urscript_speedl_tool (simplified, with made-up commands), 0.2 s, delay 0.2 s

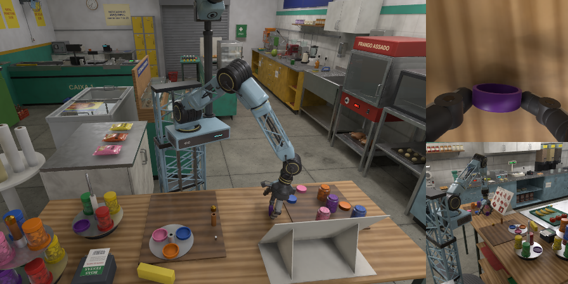R 292 864 967, -21 98 2, 11 0 99, 50, tips 0 -38 176, 30 113 166, 0 35 178, -30 114 166. Base. Camera 899, 0 45 89, 100 0 0

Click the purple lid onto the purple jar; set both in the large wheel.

speedl(in_tool([0.031, 0.000, -0.002, -0.01, -0.79, 0.01]), a=5)
rq_move(197)
set_thumb([0.000, 0.000, 0.000])
set_index([0.000, -0.013, 0.007])
set_middle([0.000, 0.000, 0.000])
set_ring([0.000, 0.000, 0.000])
set_base([0.000, 0.000, 0.00])
